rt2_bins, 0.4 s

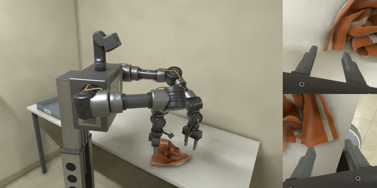R 373 -1 95, 0 -1 -100, -4 -100 1, 58. L 582 74 109, 0 0 -100, -82 58 0, 49. Base. Camera 389 -1014 850, -11 93 -36, 99 13 4

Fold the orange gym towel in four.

0 126 130 125 129 127 135 121 129 128 126 128 128 125 141 128 128 128
